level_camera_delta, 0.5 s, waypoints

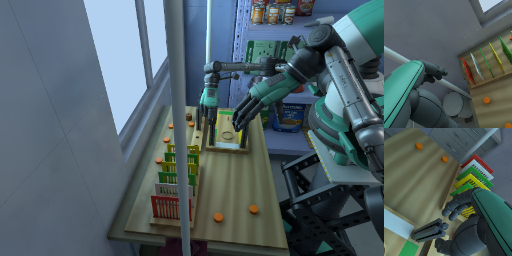R 84 575 860, -1 100 0, -13 0 -99, 38, tips 15 20 125, 24 73 126, 6 73 125, -10 40 64, -21 39 57. L 165 336 491, 0 100 0, 100 0 7, 96, tips 15 12 123, 21 -106 124, 4 -106 125, -13 -107 122, -28 -104 102. Base. Camera 754, -1 59 81, 100 1 0

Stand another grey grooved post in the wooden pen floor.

R458466591500500499501t500499500i500500500m499500500r500500502l500500502 L501500500
